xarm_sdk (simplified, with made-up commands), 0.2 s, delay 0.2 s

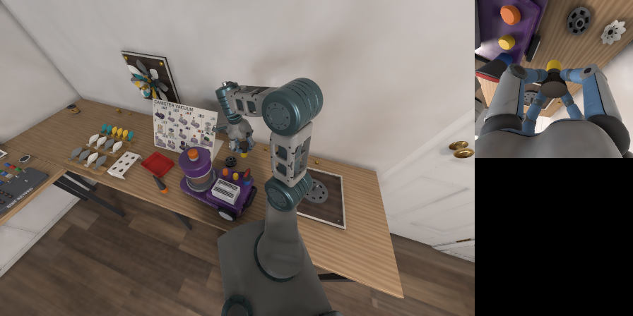R 504 10 228, -5 -24 -97, 60 -78 16, 38, tips 0 -28 157, 29 0 157, 0 29 157, -29 0 157. Base. Head -12 52. Camera 14 148 786, 60 -13 -79, -21 -98 0
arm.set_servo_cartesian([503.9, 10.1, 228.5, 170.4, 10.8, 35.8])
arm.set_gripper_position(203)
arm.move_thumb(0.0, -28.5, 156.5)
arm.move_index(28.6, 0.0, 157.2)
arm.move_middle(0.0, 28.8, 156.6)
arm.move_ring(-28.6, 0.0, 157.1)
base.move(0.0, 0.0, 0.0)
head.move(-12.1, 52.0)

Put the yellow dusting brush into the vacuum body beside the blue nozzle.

arm.set_servo_cartesian([431.1, 57.5, 239.5, 170.7, 11.2, 10.7])
arm.set_gripper_position(125)
arm.move_thumb(0.0, -18.0, 152.4)
arm.move_index(10.0, 0.0, 149.4)
arm.move_middle(0.0, 12.4, 149.6)
arm.move_ring(-10.4, 0.0, 149.5)
